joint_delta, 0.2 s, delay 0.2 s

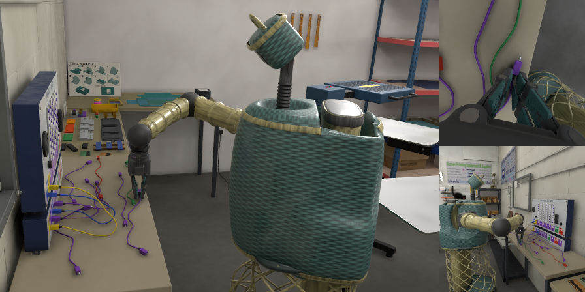R joints 93 44 86 129 -92 -93 156, 554 -106 25, 4 -10 -99, -95 -32 0, 12. Torso joints 551. Base. Camera 46 1353 694, 14 -95 -30, -99 -16 5

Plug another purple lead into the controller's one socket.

R521472528473526482352488 T503 B500500500
